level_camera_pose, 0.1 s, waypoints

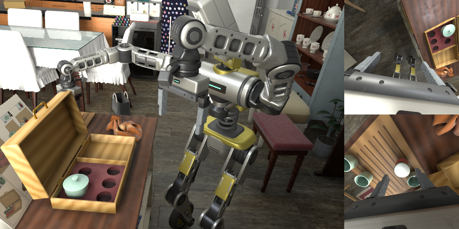R -452 611 1105, 0 100 0, 90 0 -43, 71. L 40 315 548, 0 100 0, -73 0 68, 110. Base. Camera 726, 3 48 87, 100 -6 0
R387653526500600500590500457071 L510579387500600500427500568110 B500500500

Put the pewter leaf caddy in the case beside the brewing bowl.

R387657527500600500590500457071 B500500499
